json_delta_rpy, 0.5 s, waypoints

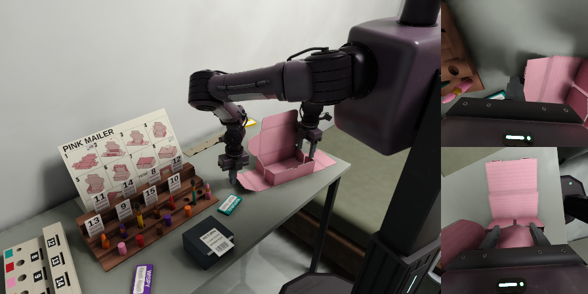R 425 -104 854, 0 0 -100, -100 1 0, 65. L 442 243 816, -1 4 -100, -5 -100 -4, 0. Base. Camera -390 720 1606, 74 -38 -55, -46 -89 -1

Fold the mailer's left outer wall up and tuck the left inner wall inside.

{"right": {"position": {"x": -2.7, "y": -0.8, "z": -10.0}, "rotation": {"roll": 0.2, "pitch": 0.1, "yaw": 0.1}}, "left": {"position": {"x": -0.6, "y": -33.5, "z": 10.0}, "rotation": {"roll": 0.0, "pitch": -0.1, "yaw": 0.5}}, "base": {"forward": 0.2, "left": 0.1, "turn_left": 0.0}}
